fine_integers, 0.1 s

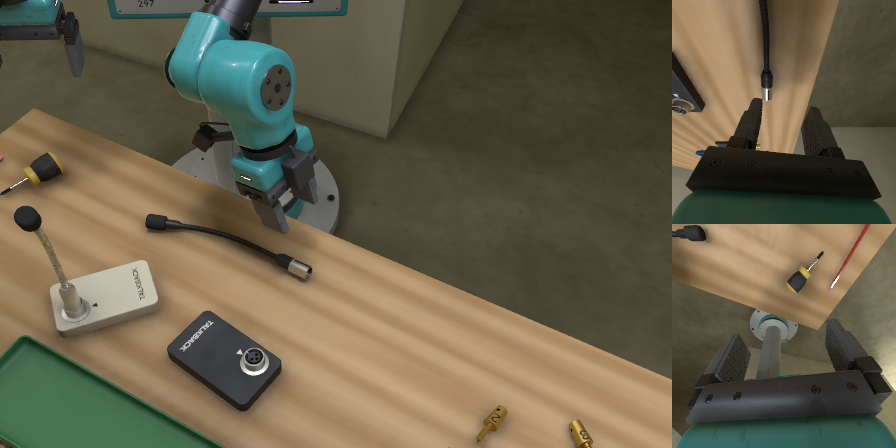R 625 -233 994, 0 0 -100, 0 -100 0, 94. L 804 87 893, 12 22 -97, -74 67 6, 50. Camera 1402 61 1557, -64 10 -76, 9 99 4
62546,-23267,99419,31414,3,0,9400,80364,8680,89286,-11876,26833,2273,5048

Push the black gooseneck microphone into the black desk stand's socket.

62553,-23277,99414,31421,1,-4,9400,81430,7157,88978,-12619,26266,2448,5048
